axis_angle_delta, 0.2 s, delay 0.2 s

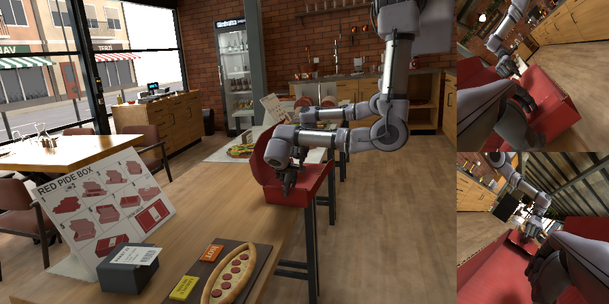R 412 -15 882, 1 48 -88, 3 88 48, 0, tips 21 44 80, 20 42 122, 5 43 74, -11 40 66, -27 37 59. L 381 197 863, 15 -14 -98, -6 99 -15, 44, tips 15 -15 124, 23 -72 124, 5 -76 125, -11 -40 66, -27 -38 60. Base. Camera -37 1245 1339, 51 -82 -27, -86 -50 -11

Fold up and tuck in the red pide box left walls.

right position: 0.7 -0.8 10.1; rotation: 0.96 -0.01 0.28 4.5; thumb: 0.0 0.0 0.0; index: 0.0 0.4 0.2; middle: 0.0 0.0 0.0; ring: 0.0 0.0 0.0; little: 0.0 0.0 0.0
left position: 0.0 0.0 -0.1; rotation: 0.78 -0.63 -0.04 0.1; gripper: 4.9; thumb: 0.0 0.0 0.0; index: 0.0 -0.6 0.1; middle: 0.0 -0.2 0.0; ring: 0.0 -0.1 0.0; little: 0.0 0.0 0.0
base: 0.0 0.0 0.0
